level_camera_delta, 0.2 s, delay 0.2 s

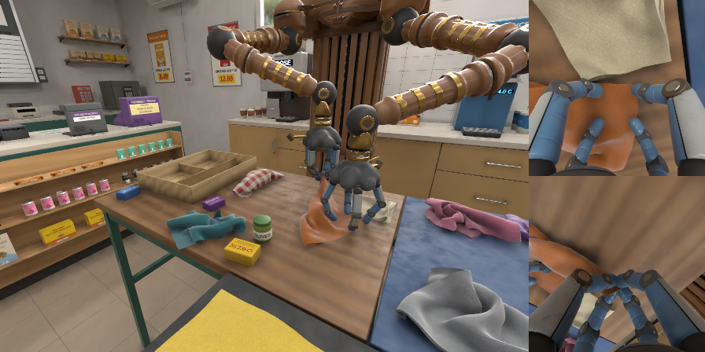R 197 312 810, 0 100 -8, 72 6 69, 4, tips 0 -12 176, 10 -1 175, 1 12 176, -11 3 175. L 249 373 623, 0 100 0, 98 0 -19, 71, tips 0 45 179, 44 0 179, 0 -46 179, -45 0 179. Base. Camera 391, -1 36 93, 100 2 0

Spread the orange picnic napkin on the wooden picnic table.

R500500500500500500496t500509495i486502491m499485491r515498490 L497503500500500500459t500482494i477500491m500524492r525500490 B500500500
